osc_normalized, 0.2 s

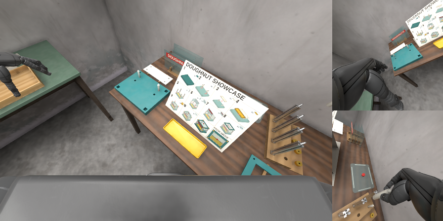R 375 -593 355, 0 -2 -100, 100 -2 0, 3, tips 12 27 105, 13 49 106, 6 37 54, -8 35 49, -18 34 44. L 392 409 391, 0 0 -100, -91 42 0, 81, tips 13 10 103, 18 -89 104, 3 -90 105, -11 -90 102, -24 -88 86. Base. Head 0 58. Camera 120 0 669, 52 0 -85, 0 -100 0

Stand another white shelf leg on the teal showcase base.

[0.096, 0.277, 0.022, 0.007, 0.003, -0.015, 0.99, 0.000, 0.000, 0.000, 0.000, 0.000, 0.000, 0.000, 0.000, 0.000, 0.000, 0.000, 0.000, 0.000, 0.000, 0.000, 0.000, 0.000, 0.000, 0.000, 0.000, 0.000, -1.00, 0.000, 0.000, 0.000, 0.000, 0.000, 0.000, 0.000, 0.000, 0.000, 0.000, 0.000, 0.000, 0.000, 0.000, 0.000, 0.000, 0.000, 0.000, 0.000, 0.000]
